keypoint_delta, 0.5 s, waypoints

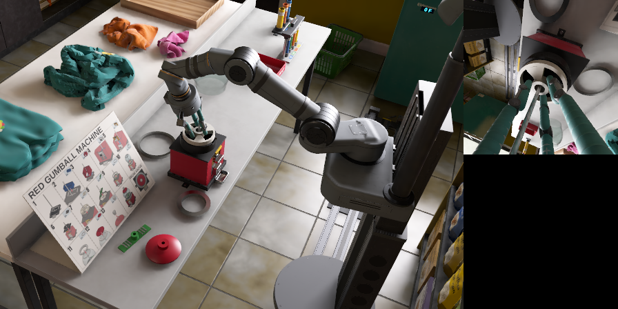R -28 1159 1368, 28 93 22, -76 36 -54, 39. Base. Camera 1362, 5 68 73, 100 -8 0

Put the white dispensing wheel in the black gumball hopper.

R500512500496501497503498502 B500500500
